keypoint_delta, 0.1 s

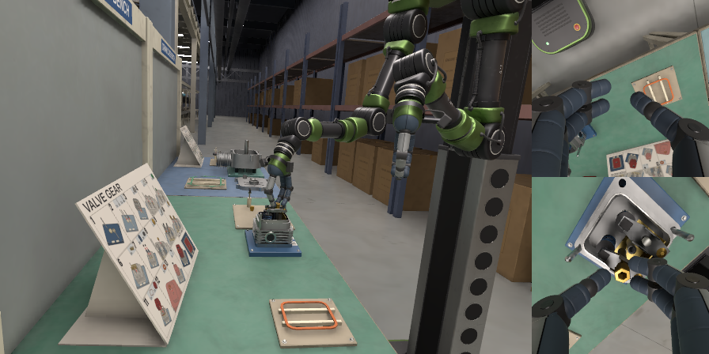R 53 285 1058, 0 100 0, 64 0 77, 18, tips 0 -19 146, 12 17 146, -12 17 147. L 303 118 758, 0 100 0, -39 0 -92, 20, tips 0 19 145, 12 -18 146, -12 -18 147. Base. Camera 437, 1 19 98, 100 -6 0

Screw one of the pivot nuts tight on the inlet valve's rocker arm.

R501499499506500498495499506t500500500i500501500m500500500 L500500500501499504498500495t500500500i500500500m500500500 B500500500
